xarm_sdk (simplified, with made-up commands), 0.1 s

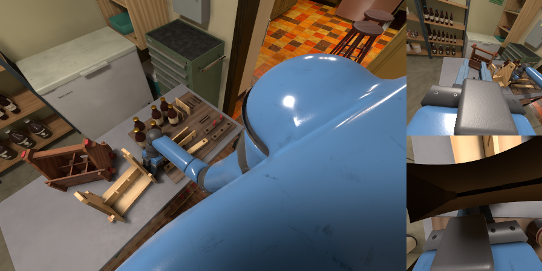R 489 -87 47, -7 44 -90, 99 16 0, 24. L 268 403 445, 96 -24 -13, -24 -97 5, 26. Base. Camera 76 -49 878, 37 -39 -84, -72 -69 0
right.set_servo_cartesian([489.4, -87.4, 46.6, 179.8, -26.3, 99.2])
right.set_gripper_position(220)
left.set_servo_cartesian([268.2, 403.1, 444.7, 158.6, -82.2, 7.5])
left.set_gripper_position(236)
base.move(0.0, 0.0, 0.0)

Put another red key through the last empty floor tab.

right.set_servo_cartesian([490.2, -88.0, 44.4, 179.5, -25.9, 99.4])
right.set_gripper_position(355)
left.set_servo_cartesian([269.9, 402.5, 444.8, 159.0, -82.1, 7.1])
base.move(0.1, 0.1, 0.0)
